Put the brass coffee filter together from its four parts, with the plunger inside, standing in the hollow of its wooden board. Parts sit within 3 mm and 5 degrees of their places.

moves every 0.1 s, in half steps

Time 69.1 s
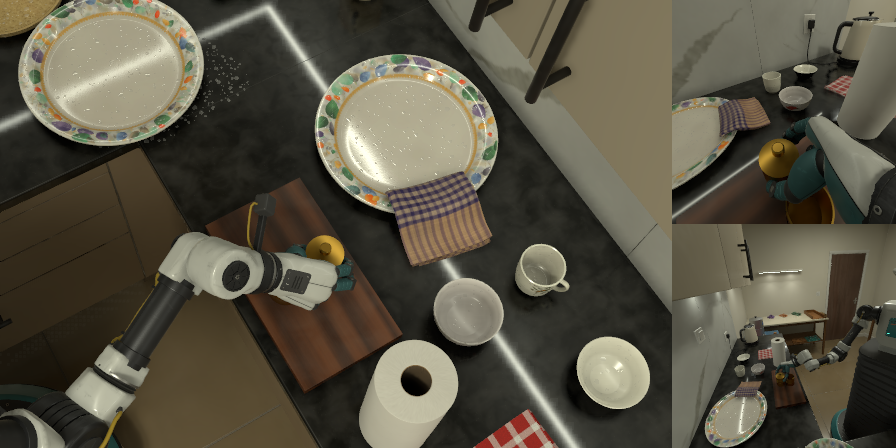C565 R515833391525579556591500459053t515510624i524578625m506578625r490540564l479540558e426816318

R498468499t501515499i499490499m500492499r500500497
R498448499l501500498
R494430498r500500497l500500498
R489414496501502498500t502516499i499492499l500500498
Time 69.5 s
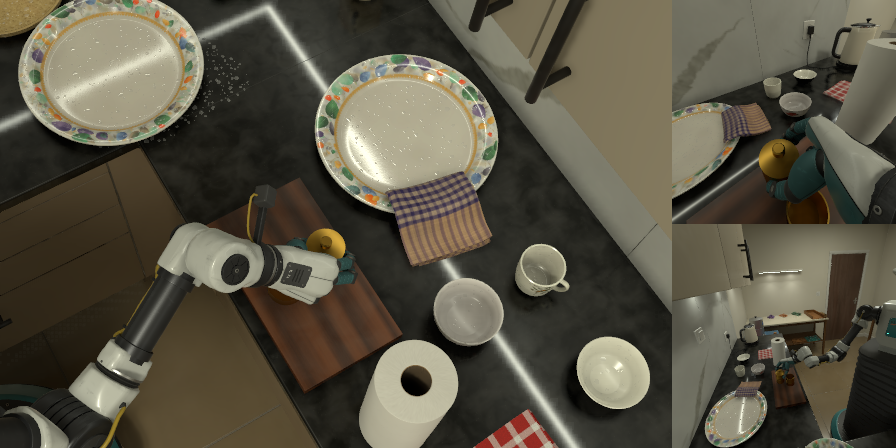C565 R515825391525579556591500459052t515510624i524577626m506577625r490540561l479540555e428814319

R482406491
R462430481r500501497l500501498
R447462471
R443496470
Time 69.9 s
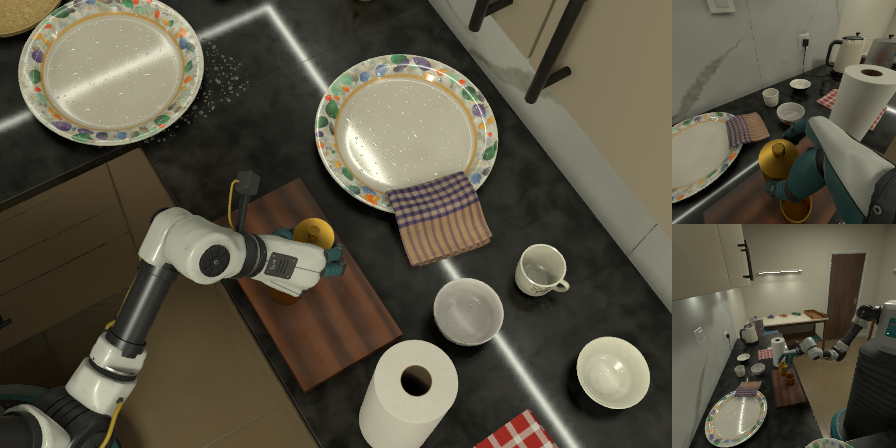C565 R508811388526579556591500458052t515510625i523577626m506577625r490540558l478541553e427815319

R452512475500502500500r500501499l500501498
R464518482
R476512489
R487502495r499501499
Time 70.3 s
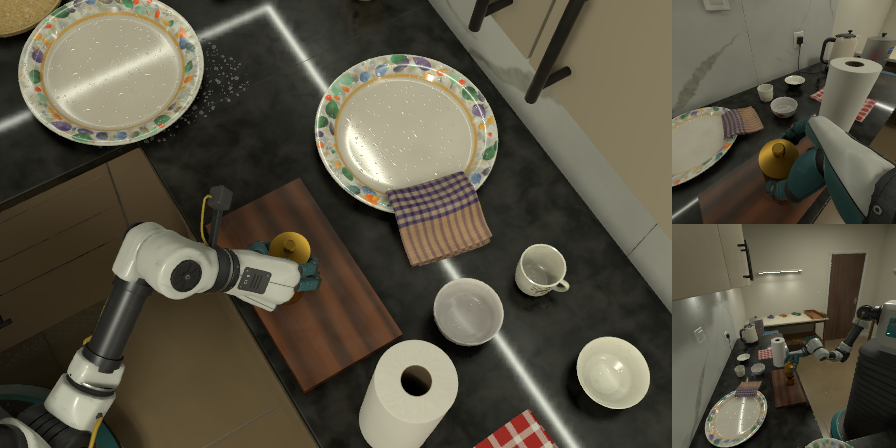C565 R501814384527579555590500457052t515510625i523577626m506577625r490541557l478542551e421818315

R494498498
hold
hold
hold
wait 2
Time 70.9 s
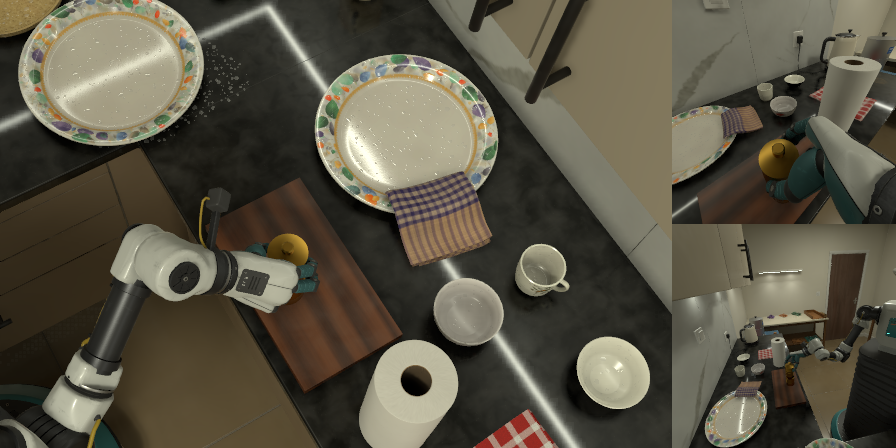C565 R501815384527579555590500457052t515510625i523577626m506577625r490542556l478542551e421819314

R496502500499500502500
R496508500499500504500
R496512500
R498512499
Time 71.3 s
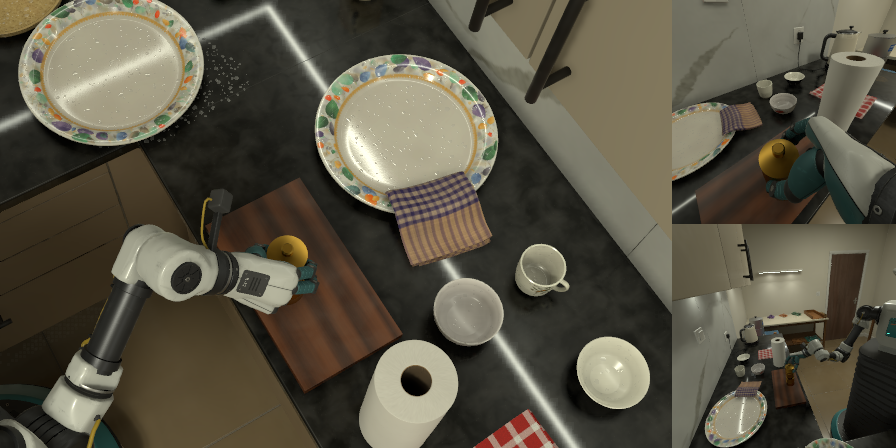C565 R500817384525580555590501457052t515510625i523577626m506577625r490542556l478542551e421819314

R496512499
R496510499
R496510499
R497508501
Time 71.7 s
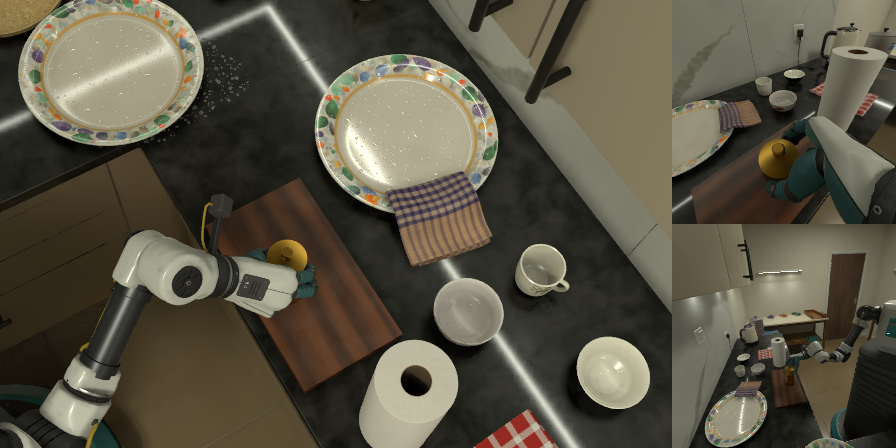C565 R500821384525580555590501457052t515510625i523577626m506577625r490542556l478542551e420819313

R497504501
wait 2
Rt501508499i500496499m500496499
R496494499t500499500i499500500m500499500
R496492499t500498500i500502500m500502500
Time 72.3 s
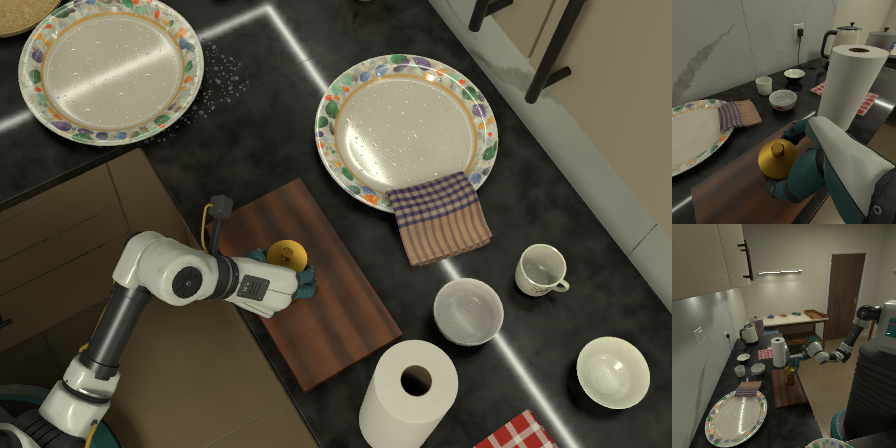C565 R500821384525580555590501457053t515509624i524577625m507577625r490542556l478542551e419820313

R496490499t500496500i500504500m500504500
R495480496t500491500i500513500m500514500r500499502l500499501
R495470492t500481499i500520500m500523500r501497503l501498505
R493460489t500487500i500516500m500519500r500499506l500498503
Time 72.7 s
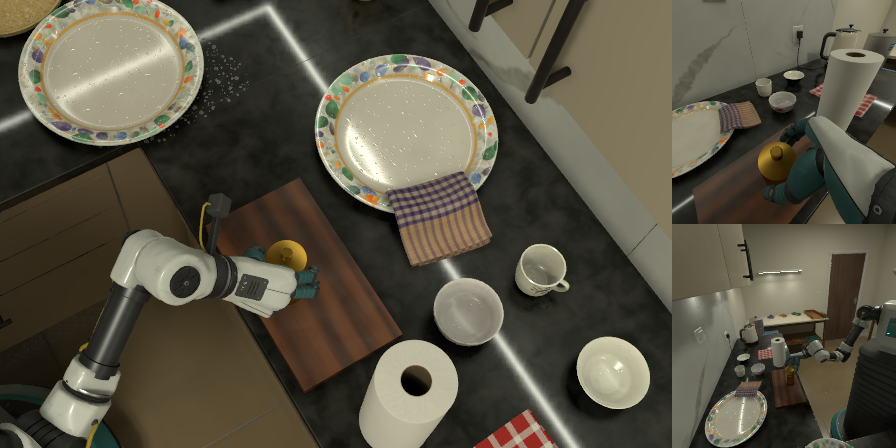C565 R500818383525580555590501457076t515499625i523590626m507591626r490541558l478541552e420819313

R492454486i500511500l501498506
R491448479r500500504
R490444469r500500502l501499504
R490444453t500501500r500500502
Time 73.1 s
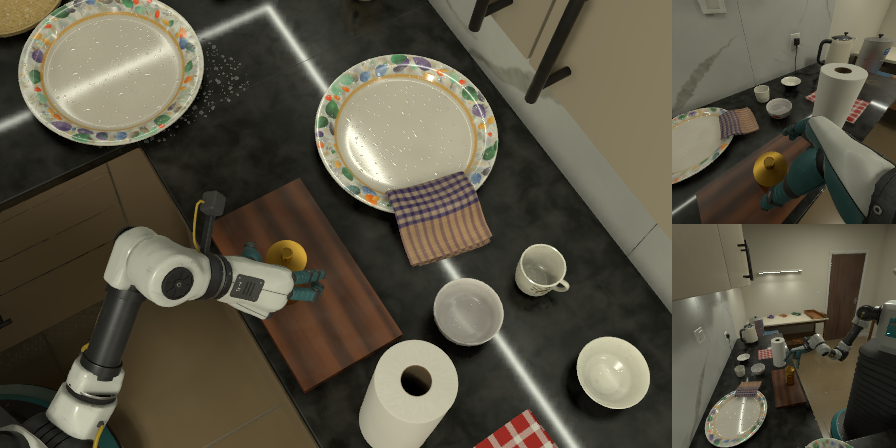C565 R499808378525579555590501457094t515492624i523601626m507601625r490540563l479539558e424818311

R492450441r500500502
R494458442r500500502l500500501
R493466450r500500502
R493474467
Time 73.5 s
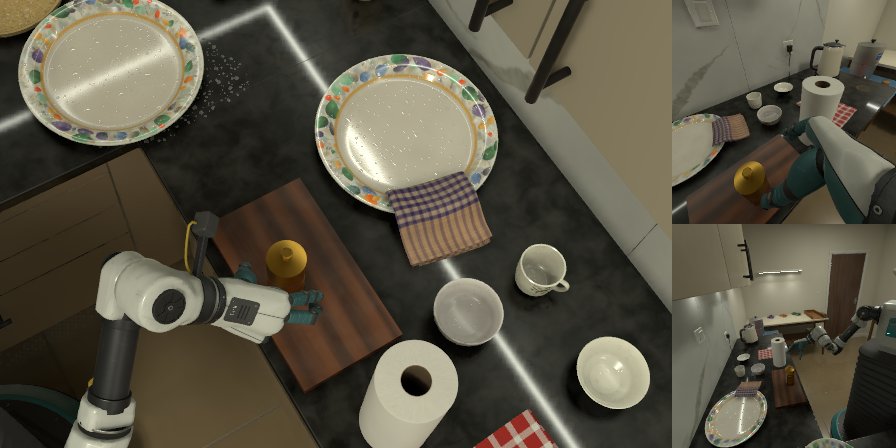C565 R498800367525579555590501457093t515493624i523601626m507601625r490540565l479539559e434814297

R494480483
R496490494
R496494500
hold
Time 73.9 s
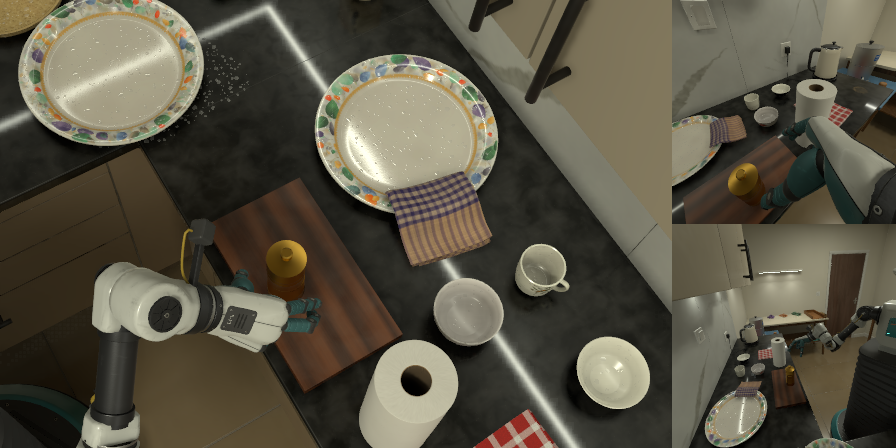C565 R497797364525580555590501457093t515493624i523601626m507601625r490540566l479539560e437812293

hold
hold
hold
hold
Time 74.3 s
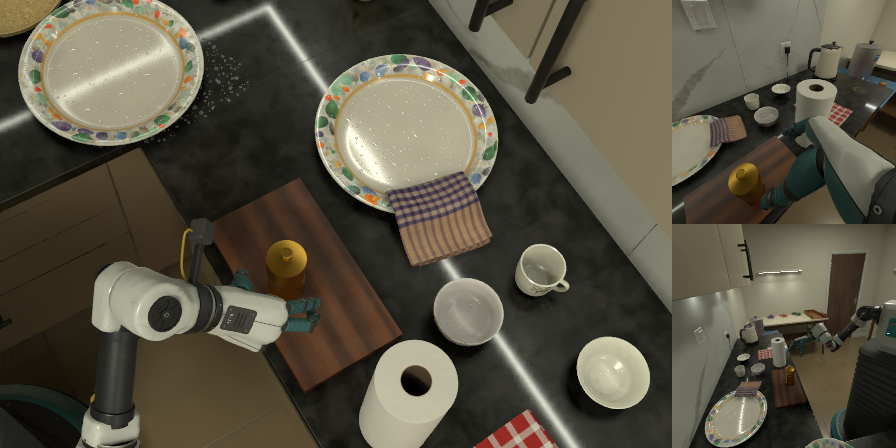C565 R497797364525580555590501457093t515493624i523601626m507601625r490540566l479539560e437812293

hold
hold
hold
hold
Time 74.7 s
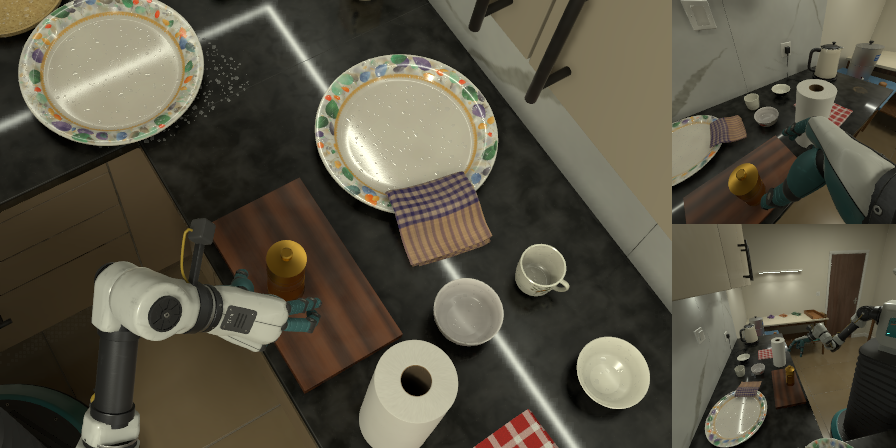C565 R497797364525580555590501457093t515493624i523601626m507601625r490540566l479539560e437812293

done
